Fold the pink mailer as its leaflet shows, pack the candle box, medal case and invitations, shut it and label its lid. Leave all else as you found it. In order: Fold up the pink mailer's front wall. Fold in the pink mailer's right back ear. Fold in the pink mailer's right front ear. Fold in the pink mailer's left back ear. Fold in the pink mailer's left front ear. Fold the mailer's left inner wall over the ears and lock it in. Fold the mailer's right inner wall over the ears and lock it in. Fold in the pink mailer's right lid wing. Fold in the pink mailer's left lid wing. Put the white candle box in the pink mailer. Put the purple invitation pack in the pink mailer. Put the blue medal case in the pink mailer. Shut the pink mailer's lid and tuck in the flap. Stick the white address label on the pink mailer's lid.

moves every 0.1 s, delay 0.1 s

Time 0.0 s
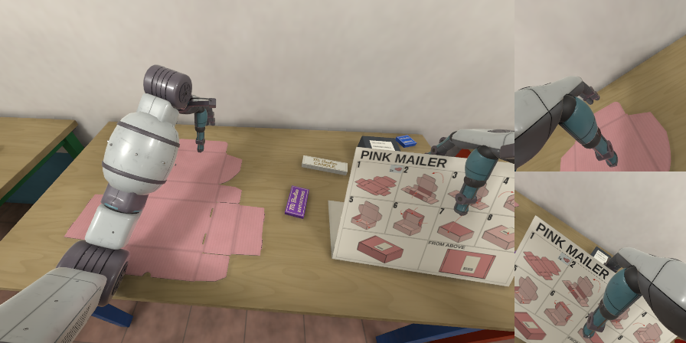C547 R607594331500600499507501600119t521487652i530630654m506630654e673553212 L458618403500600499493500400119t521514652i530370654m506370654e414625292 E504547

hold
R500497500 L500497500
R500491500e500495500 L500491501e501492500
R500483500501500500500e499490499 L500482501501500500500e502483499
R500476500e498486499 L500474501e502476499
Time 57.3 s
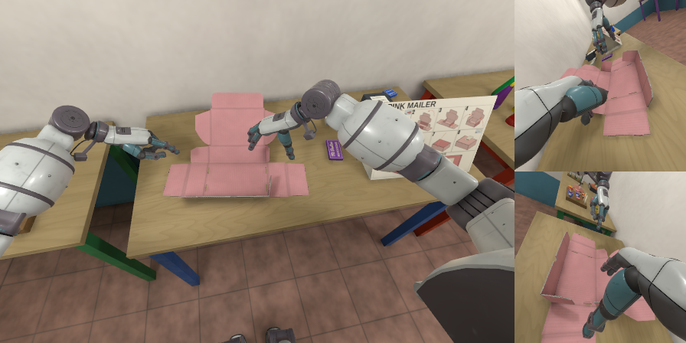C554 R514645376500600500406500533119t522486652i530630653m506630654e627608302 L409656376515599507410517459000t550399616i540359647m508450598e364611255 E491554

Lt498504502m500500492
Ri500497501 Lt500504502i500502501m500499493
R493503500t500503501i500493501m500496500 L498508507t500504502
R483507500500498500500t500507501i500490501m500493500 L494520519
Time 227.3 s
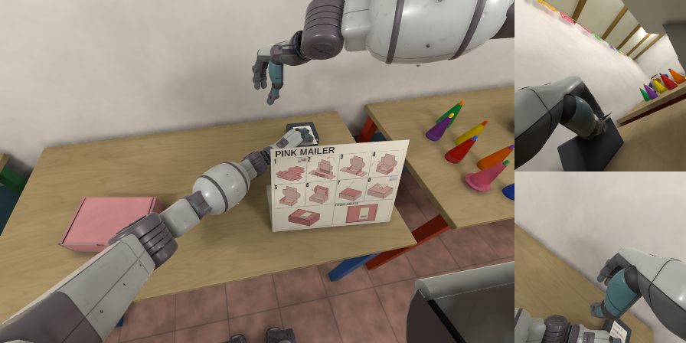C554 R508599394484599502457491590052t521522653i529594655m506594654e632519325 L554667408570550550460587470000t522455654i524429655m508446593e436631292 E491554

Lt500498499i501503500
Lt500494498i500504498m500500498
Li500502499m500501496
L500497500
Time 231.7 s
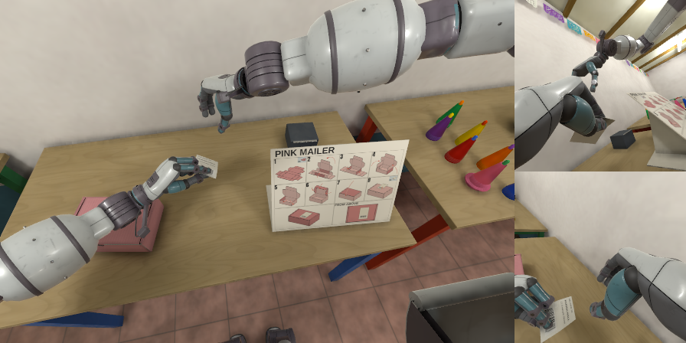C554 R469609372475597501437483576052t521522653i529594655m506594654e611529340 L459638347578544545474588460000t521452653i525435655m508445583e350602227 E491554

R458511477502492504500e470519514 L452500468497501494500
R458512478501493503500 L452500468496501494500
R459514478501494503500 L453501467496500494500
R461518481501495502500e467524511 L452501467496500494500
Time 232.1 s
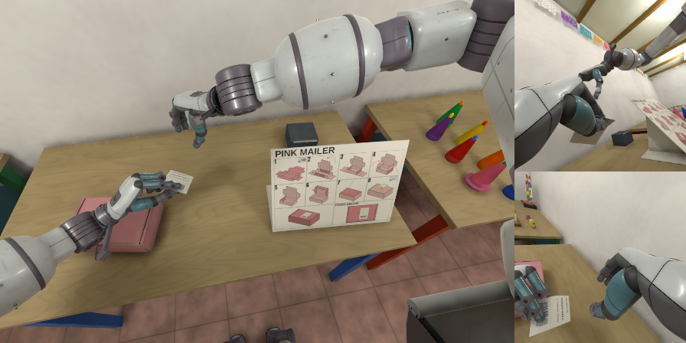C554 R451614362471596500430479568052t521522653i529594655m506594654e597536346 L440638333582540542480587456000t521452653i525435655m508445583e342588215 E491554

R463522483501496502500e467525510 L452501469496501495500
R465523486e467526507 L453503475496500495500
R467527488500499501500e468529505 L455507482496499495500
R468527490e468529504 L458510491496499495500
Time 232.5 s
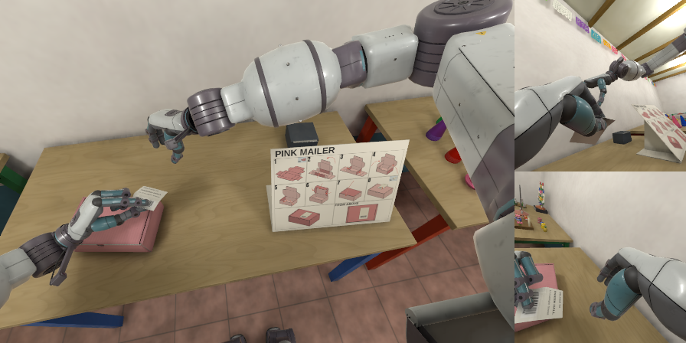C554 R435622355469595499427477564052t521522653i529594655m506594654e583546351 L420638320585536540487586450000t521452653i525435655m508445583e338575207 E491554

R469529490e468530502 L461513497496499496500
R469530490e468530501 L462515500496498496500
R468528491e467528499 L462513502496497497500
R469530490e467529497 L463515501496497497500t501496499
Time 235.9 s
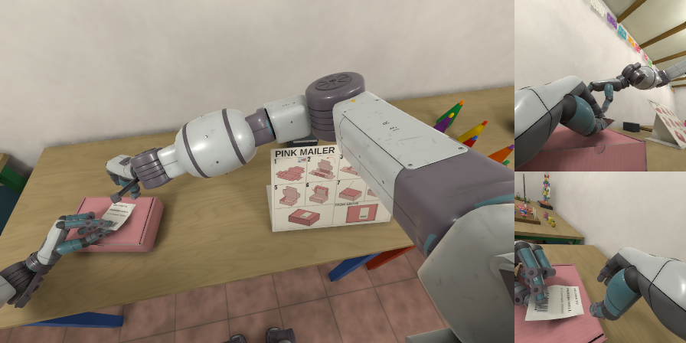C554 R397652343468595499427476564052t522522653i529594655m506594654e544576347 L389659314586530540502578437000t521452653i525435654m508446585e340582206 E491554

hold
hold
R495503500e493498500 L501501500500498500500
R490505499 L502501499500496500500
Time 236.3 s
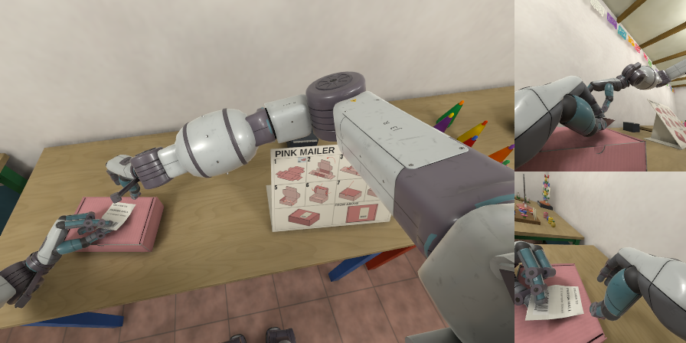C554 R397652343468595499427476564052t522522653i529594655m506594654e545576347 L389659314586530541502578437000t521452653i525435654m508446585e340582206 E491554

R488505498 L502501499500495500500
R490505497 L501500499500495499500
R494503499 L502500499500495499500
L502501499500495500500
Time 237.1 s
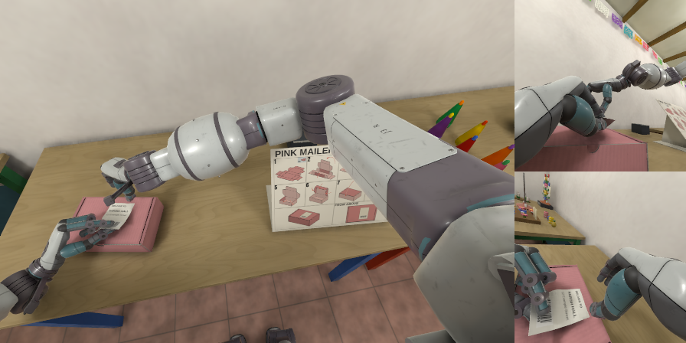C554 R393654342468595499427476564052t522522653i529594655m506594654e539577346 L390660313582530549509578438000t521452653i525435654m508446585e340581204 E491554

R487504497
R475508494e474506493
R473513493e472508492
R479515496
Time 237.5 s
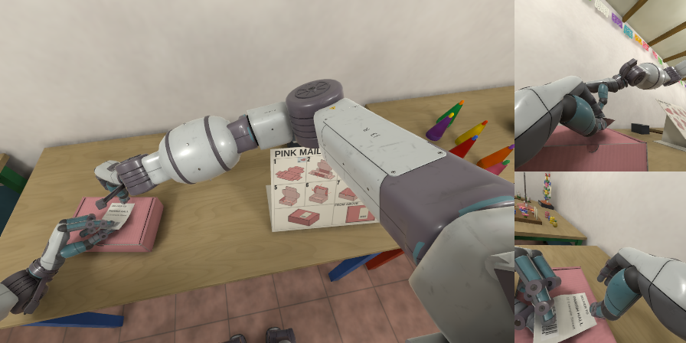C554 R386657340468595498426477564052t522522653i529594655m506594654e534579345 L390660313582530549509578438000t521452653i525435654m508446585e340581204 E491554

R490516498
R498513500
R501509501
L501501500
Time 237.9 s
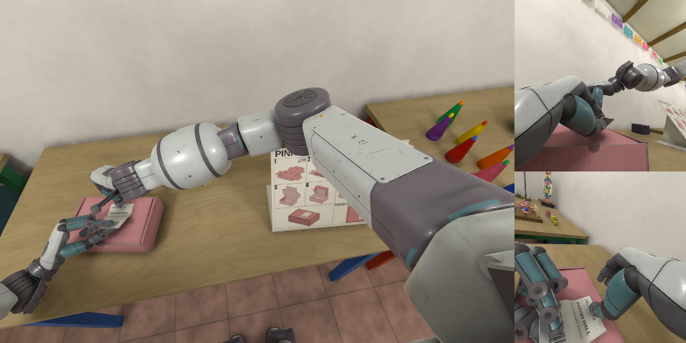C554 R382661340469595498426477564050t523523653i529594655m506594654e528582343 L390660314582530550509578438000t520452653i525435654m508446585e340581204 E491554

Rt498498500
Rt497497501
Rt497495501
Rt497494501 Lt500499500i500501500
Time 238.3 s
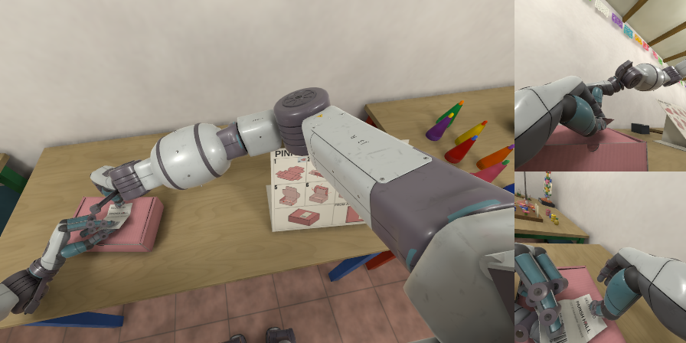C554 R382661340469595498426478564048t523525653i529594655m506594654e528582343 L390660314582530549509578438000t520452653i525435654m508446585e340581204 E491554

Rt496493501 Lt499500500i500499500
Rt496492501 Lt500501500
Lt500501500i500499500
Rt496491501 Lt501502500i500498500
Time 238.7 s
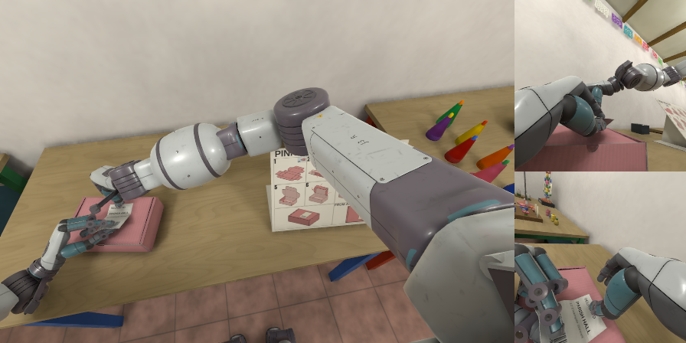C554 R382661340469595498426478564048t523525653i529594655m506594654e528582343 L390660314582530549509578438000t520453653i525434654m508446585e340581204 E491554

Rt495491501 Lt500504500i499497500
Rt495490501 Lt501508500i499493500m500500502
Rt495489501 Lt502509499i499492500m500500505
Lt503508499i499493500m500499504
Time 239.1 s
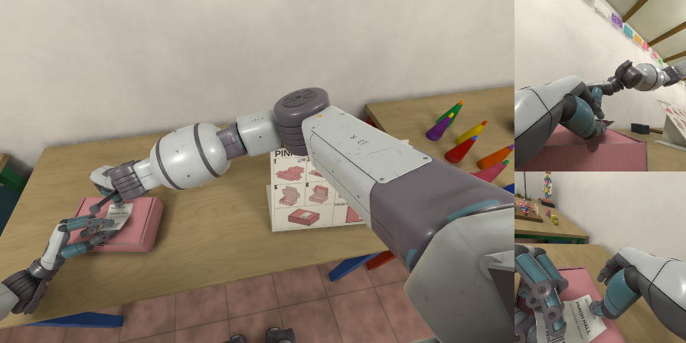C554 R382661340469595498426477564049t522525653i529594655m506594654e528582343 L390660314582530549509578438001t519459653i524429654m508446586e340581204 E491554

Rt495489500 Lm500500503
Rt494488500 Lt504503500m500500503
Lt504501500
Rt494488500 Lt504500501m500500502
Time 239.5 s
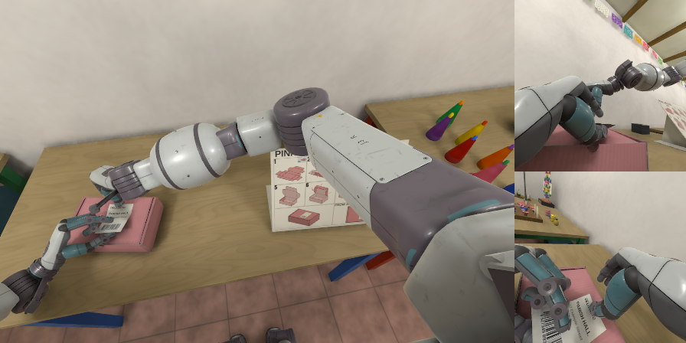C554 R381661340469595498426477564050t522524653i529594655m506594654e528582342 L391660314582530549509578438010t520465652i524424654m509446591e340581204 E491554

Rt494488500 Lt504499501
Rt494487501 Lt504498501m500500501
Lt504498500
Lt503498500
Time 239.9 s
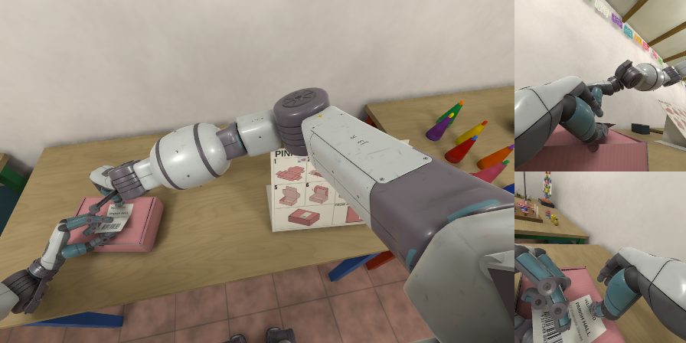C554 R381661340469595498426477564050t522523653i529594655m506594654e528582342 L390660314582530550509578438008t521463653i524423654m509446593e340581204 E491554

Rt494487500 Lt503498500
Rt494486500 L500500498
L500499487
Rt493486500 L501498473501501501500
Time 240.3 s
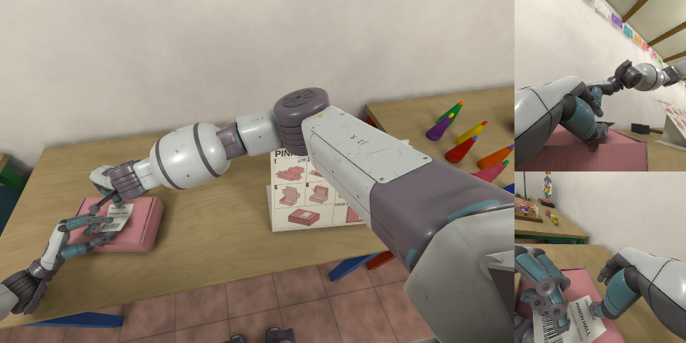C554 R381661340469595498426477564051t522523653i529594655m506594654e528582342 L391660313582530550509578438006t521461653i524423654m509446593e340581204 E491554

L499495462502502502500t502499500
L495492460503503503500t498500500
L484485464504504506500
R503509500 L473478469505505508500
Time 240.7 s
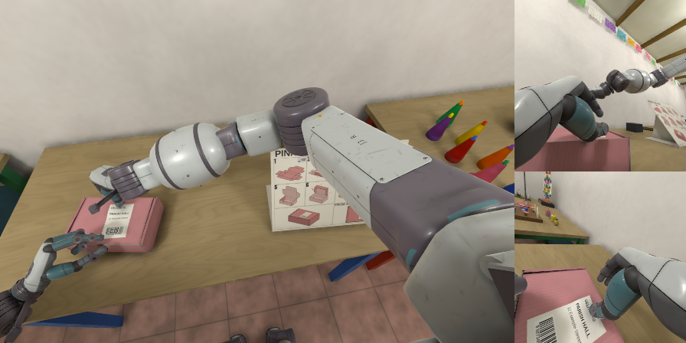C554 R381661340469595498426477564052t521521653i529594655m506594654e528582343 L389657298582532548504580440006t523461653i524423654m509446593e337572200 E491554

R503507491 L461471479506505510500t499500500
R502506480e501510496 L453468486506505511500
R502506473t497487500e500511495 L449465491506506511500
R502506470t501487500e500513495 L452468492506505510500
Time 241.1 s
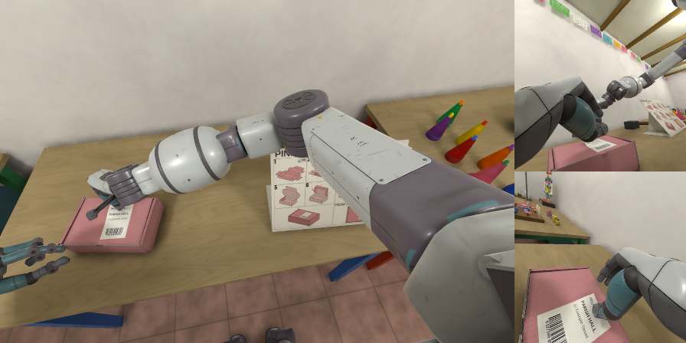C554 R382661335469595498426477564052t515521653i529594655m506594654e528583342 L372645288579541546488584447006t522461653i524423654m509446593e334553200 E491554

R502506470t504489500 L469480495504503507500
R501506470t505491500
R501506470t507492501
R502503472t507494501e498510494
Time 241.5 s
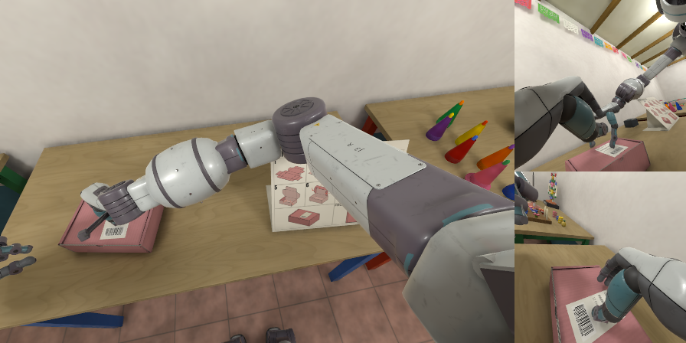C554 R383661323469595499426477563057t516517652i529594655m506594654e527586340 L362638286577545545479585451006t521461653i524423654m509446593e333543201 E491554

R504489482t507495501
R508473495t505498501
R520467506t501506500e521479514
R534470512t499508500e533476516
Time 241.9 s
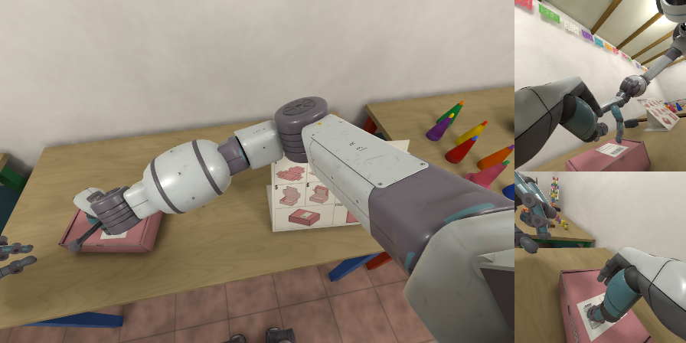C554 R386654317468595499427476564061t523513654i529594655m506594654e529586341 L362638287577545545479585452006t521461653i524423654m509446593e333543201 E491554

R541474514t498507500e541478515
R542474514e543478513
R542476514e543477512
R542476514e544476510
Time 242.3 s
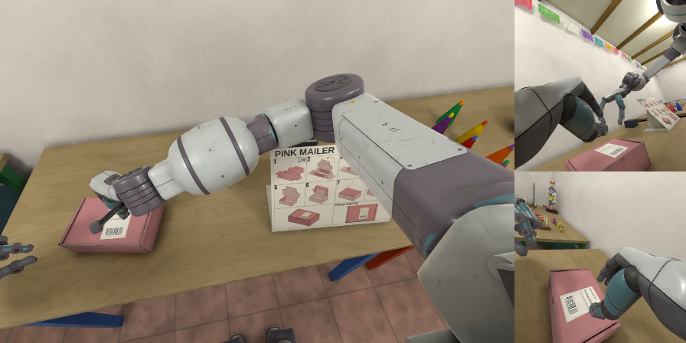C554 R402642323468595499427476564053t522521654i529594655m506594654e544577347 L362638287577545545479585451006t521461653i524423654m509446593e333543201 E491554

R542476514e545476507
R539477513e542476505
R525486508
R510496503
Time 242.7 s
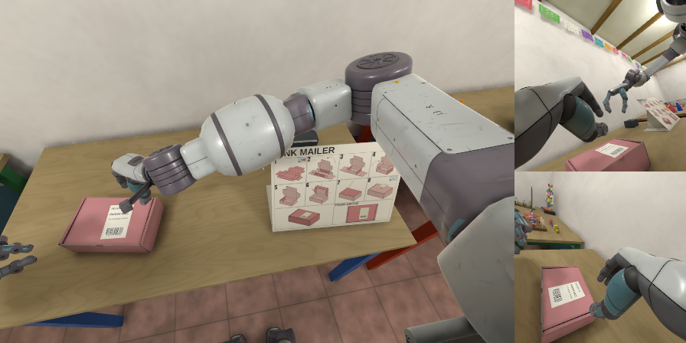C554 R419632329468595499427476564053t521521654i529594655m506594654e562567350 L362638287577545545479585452006t521461653i524423654m509446593e333543201 E491554

hold
hold
hold
hold
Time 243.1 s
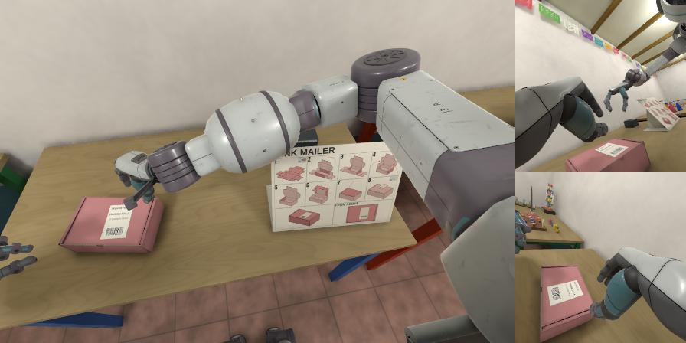C554 R420632329468595499427476564053t521521654i529594655m506594654e566565350 L362638287577545545479585451006t521461653i524423654m509446593e333543201 E491554

hold
R501501500 L501500499
hold
hold
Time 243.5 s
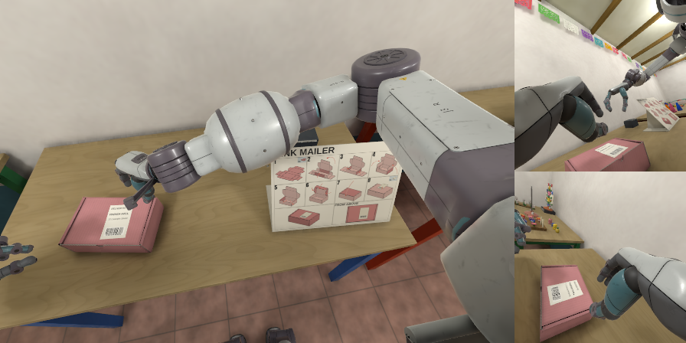C554 R420632329468595499427476564053t521521654i529594655m506594654e565565350 L362638286577545545479585451006t521461653i524423654m509446593e333543201 E491554

hold
hold
R484514494 Lt500504500i499495500
R467528487e463525495 Lt500508500i499492500
R457535483e453530493 Lt500511500i499489500
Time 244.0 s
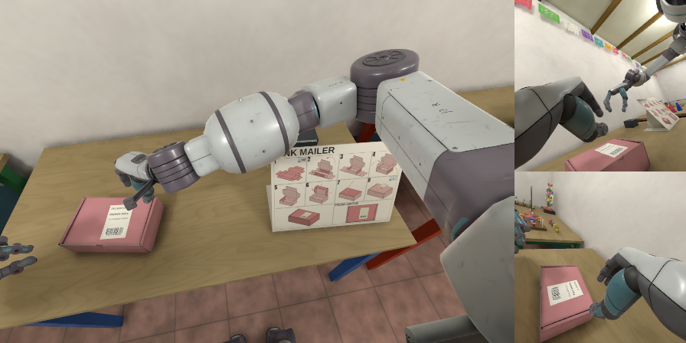C554 R417634329468595499427476564053t521521654i529594655m506594654e563567350 L362638287577545545479585452007t521462653i523422654m509446593e332543201 E491554

R456533485e454529490 Lt500511500i499489500
R458533484e456530487 Lt500511500i499489500
R461532485e459528485 Lt500511500i499489500
R470531489e468525485 Lt500509500
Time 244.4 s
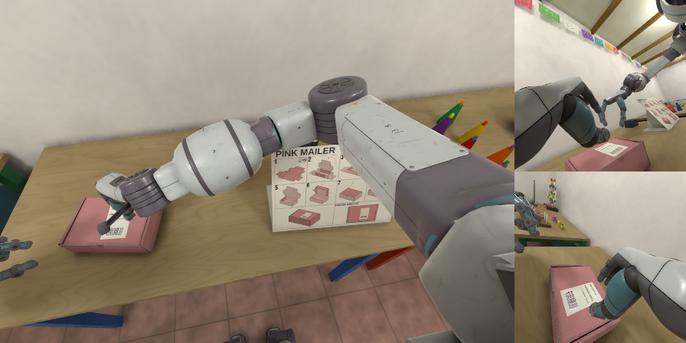C554 R400648322469595498426477564052t521521654i529594655m506594654e544579346 L363638286577545545479585451027t521475653i522409655m509446593e333543201 E491554

R481529494501501500500e480522487 L501500500t500505500
R490525502e491517491
R495519509e497510495
R498510519500500501500e502501500
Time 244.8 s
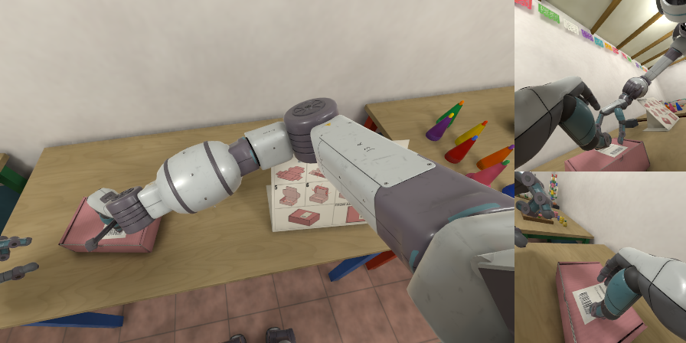C554 R391660319469595499427477564052t521521654i529594655m506594654e534588341 L363638286577545545479585451039t521483653i522401654m509446593e333543201 E491554

R498506527e503496502
R497505533t497502499e503495503
R497505535t495502499e503495503
R495504533t494503499e500496502
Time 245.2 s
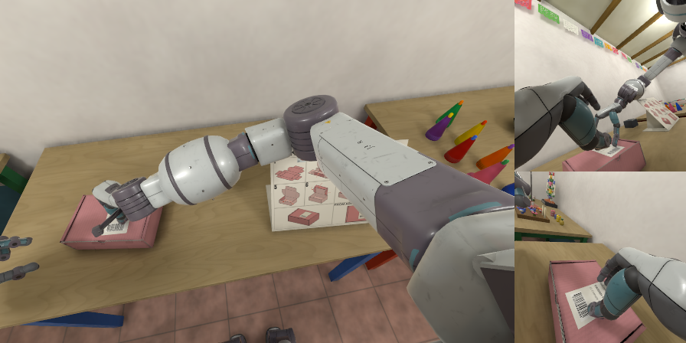C554 R389661329469595498427477564053t526520654i529594655m506594654e533585343 L362638287577545545479585451039t521483653i522401654m509446593e332543202 E491554

R492503529t493503500e496497501
R484503518e487500498
R477503507t495502500
R473504500t497501500e480514489
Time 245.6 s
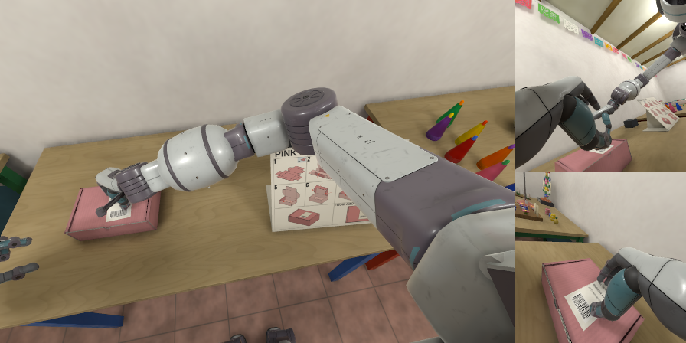C554 R385661339469595498427478564052t521522653i529594655m506594654e531582343 L362638286577545545479585451039t521483653i522401654m509446593e332543201 E491554

R474504497e484524485
R485505486t502501500e495536482
R496505474t504500500e506546479
R503505468t505498501e511545479
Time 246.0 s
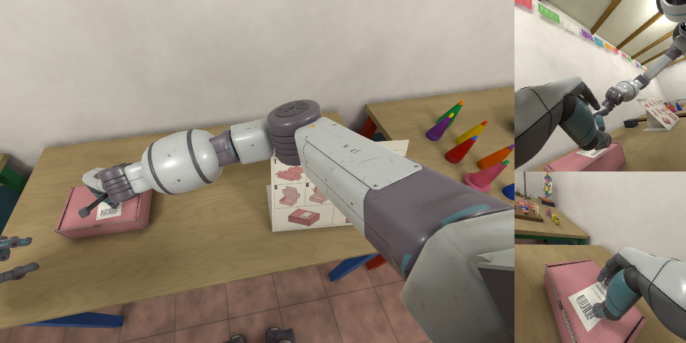C554 R376662337470595498426478564049t516525652i529594655m506594654e525589338 L363639286577545545479585451039t521483653i522401654m509446593e333543201 E491554

R504504467t505495501
R503504467t505493502
R503501469t503493501
R505489476t503491501e503503499
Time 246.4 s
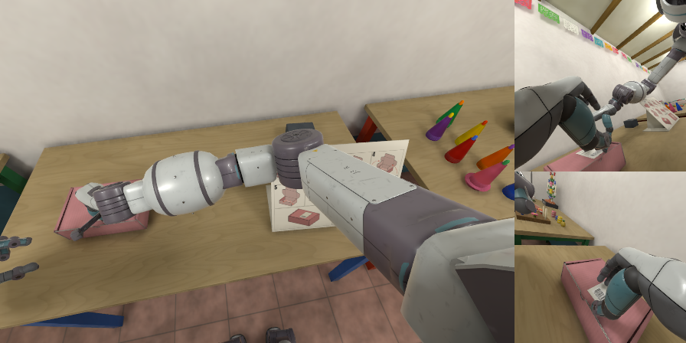C554 R377662324469595499427477564046t520527652i529594655m506594654e527602332 L362638286577545545479585451039t521483653i522401654m509446593e333543201 E491554

R509476486t503491501e507492507
R524467500t501496500e522484515
R541467509t499501500e539482519
R551470513t498503500e549482519
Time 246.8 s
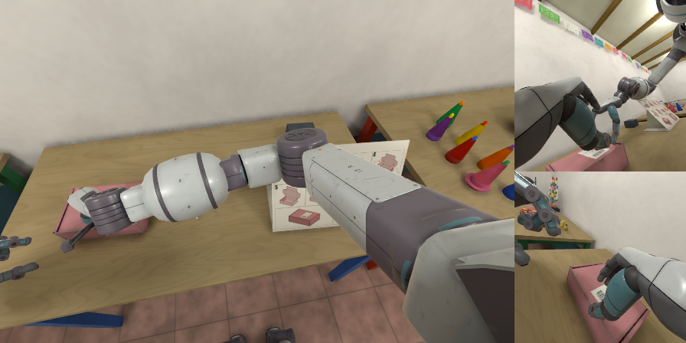C554 R383654318468595500427476564055t523518654i529594655m506594654e532600335 L363638287577545545479585452039t521483653i522401654m509446593e333543201 E491554

R553471514e552480517
R553472514e553479514
R553472514e554477512
R553473514e555475509
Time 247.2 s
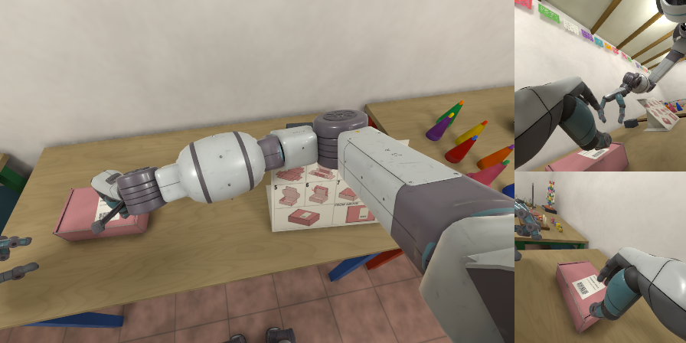C554 R404641323468595500427475564052t522521654i529594655m506594654e553592341 L362638286577545545479585451039t521483653i522401654m509446593e333543201 E491554

R550474513e551475507
R532483508e533483503
R513495503e512493501
hold
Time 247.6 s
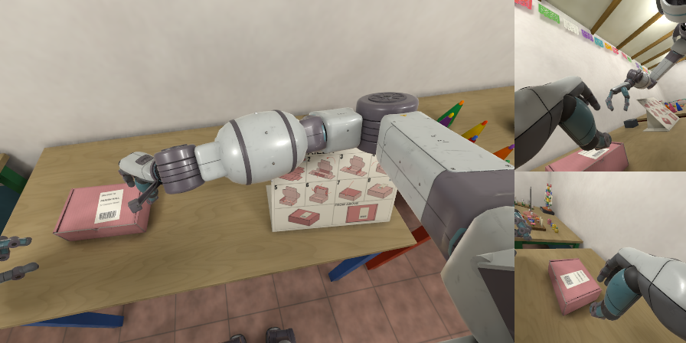C554 R423631328468595500427476564052t521521654i529594655m506594654e572584344 L362638286577545545479585451039t521483653i522401654m509446593e332543201 E491554

R498501500
hold
hold
hold
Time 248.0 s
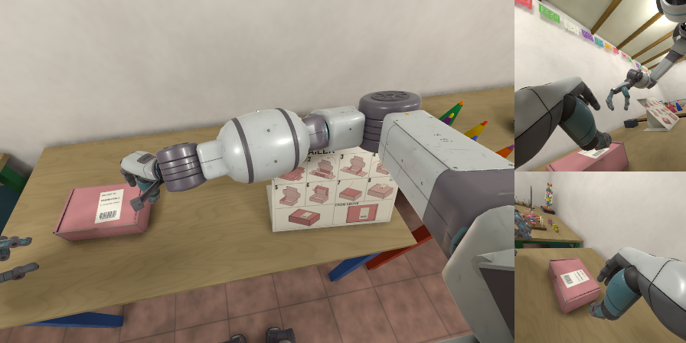C554 R424631329469595499427476564052t521521654i529594655m506594654e573583344 L363639286577545545479585451039t521483653i522401654m509446593e333543201 E491554

R500499501
hold
R499500500
hold
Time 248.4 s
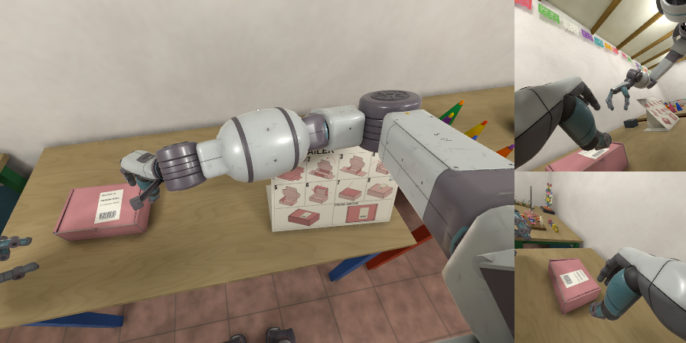C554 R424631329468595499427476564052t521521654i529594655m506594654e573583344 L363638287577545545479585451039t521483653i522401654m509446593e333543201 E491554

hold
hold
hold
hold
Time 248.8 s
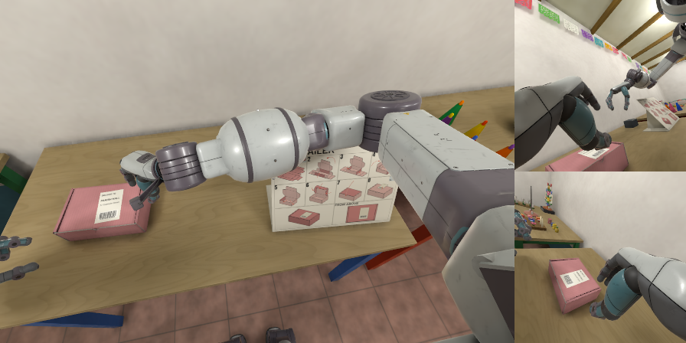C554 R424631329469595499427476564052t521521654i529594655m506594654e573583344 L363638286577545545479585451039t521483653i522401654m509446593e333543201 E491554

hold
hold
hold
hold
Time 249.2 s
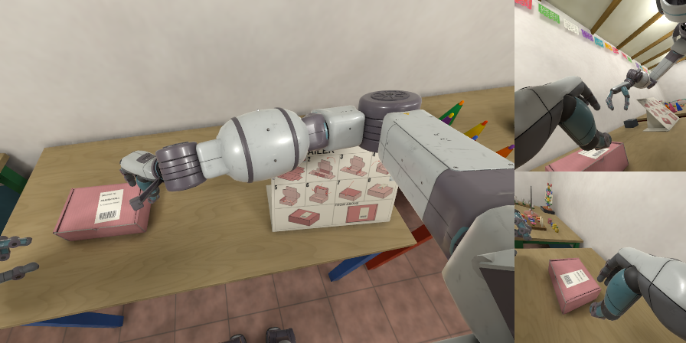C554 R424631329469595499427476564052t521521654i529594655m506594654e573583344 L363638286577545545479585451039t521483653i522401654m509446593e333543201 E491554

done
